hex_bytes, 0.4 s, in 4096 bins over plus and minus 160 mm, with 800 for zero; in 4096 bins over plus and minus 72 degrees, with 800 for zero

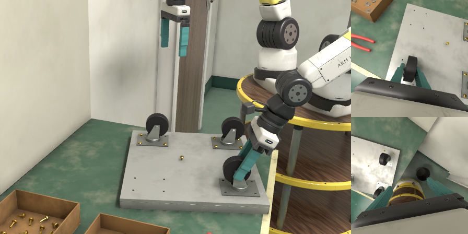R 13 363 1410, 0 100 0, -49 0 87, 110. L 197 575 983, -41 91 -1, -2 0 100, 34. Camera 655, 2 40 92, 100 -6 0

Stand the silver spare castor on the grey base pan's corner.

8028048028008008000007FF8028088008008007C8
